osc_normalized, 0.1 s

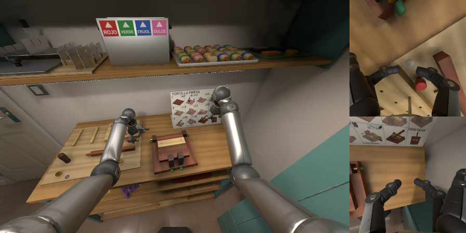R 698 -269 230, 33 -21 -92, 17 -94 28, 27, tips 0 -23 145, 23 101 130, 0 22 147, -23 101 131. L 681 274 36, 2 -1 -100, -89 46 -2, 32, tips 0 26 129, 23 -103 129, 0 -24 130, -23 -102 130. Base. Head 0 41. Camera 141 0 726, 75 0 -66, 0 -100 0

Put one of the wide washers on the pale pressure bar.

[0.000, 0.000, 0.000, 0.000, 0.000, 0.000, 0.57, 0.000, 0.000, 0.000, 0.000, 0.000, 0.000, 0.000, 0.000, 0.000, 0.000, 0.000, 0.000, -0.004, 0.004, -0.035, 0.000, 0.000, 0.000, 0.50, 0.000, 0.000, 0.000, 0.000, 0.000, 0.000, 0.000, 0.000, 0.000, 0.000, 0.000, 0.000, 0.000, 0.000, 0.000, 0.000, 0.000]
